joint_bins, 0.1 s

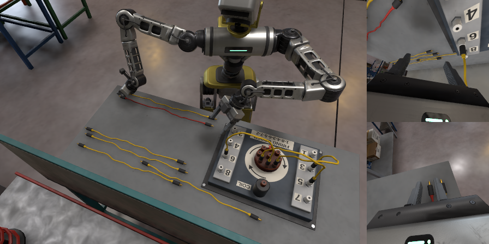R joints 38 113 -102 122 30 -69 -24, 65 -624 63, -26 -70 -66, -94 34 0, 30. L joints 90 22 -95 119 66 -57 40, 369 -78 182, 25 -52 -82, 90 44 -1, 84. Torso joints 447. Base. Camera 985 -142 1033, -59 -9 -80, -7 100 -5

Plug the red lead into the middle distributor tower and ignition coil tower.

127 124 124 124 125 132 134 69 128 128 128 128 128 128 128 196 128 128 128 128
